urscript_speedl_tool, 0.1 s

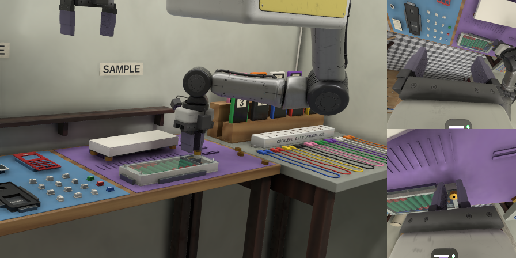R 27 362 1387, -1 100 0, 74 0 67, 22. L -225 72 1203, 0 100 0, 68 0 73, 94. Base. Camera 405, 2 22 98, 100 -9 0

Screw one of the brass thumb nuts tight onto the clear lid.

speedl(in_tool([-0.167, -0.003, -0.003, 0.00, 0.00, 0.00]), a=5) # right
rq_move(195) # right
speedl(in_tool([0.000, 0.000, 0.000, 0.00, 0.00, 0.00]), a=5) # left
rq_move(0) # left
set_base([0.000, 0.000, 0.00])
